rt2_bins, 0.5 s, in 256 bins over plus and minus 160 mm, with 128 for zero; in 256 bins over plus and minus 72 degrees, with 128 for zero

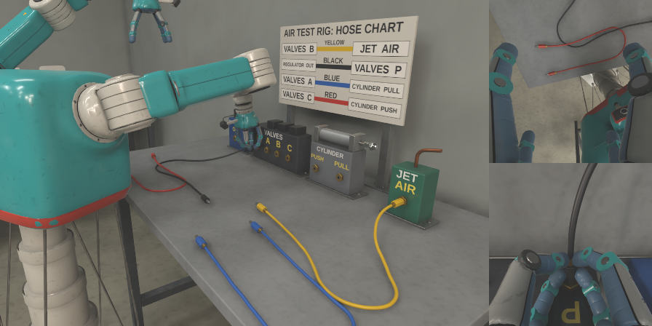R 593 -285 57, 16 -8 -98, 96 26 14, 13, tips 0 -11 121, 11 0 122, 0 15 122, -16 0 122. L 415 -33 411, 0 0 -100, 0 -100 0, 126, tips 0 73 123, 73 0 123, 0 -73 123, -73 0 123. Base. Camera -478 -793 385, 85 42 -31, 44 -90 -1

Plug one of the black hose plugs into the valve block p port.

0 124 131 128 128 128 128 255 128 128 128 128 128 128 128 128 128 128 128 128 128 128 128 128 128 128 0 128 128 128 128 128 128 128 128 128 128 128 128 128 128 128
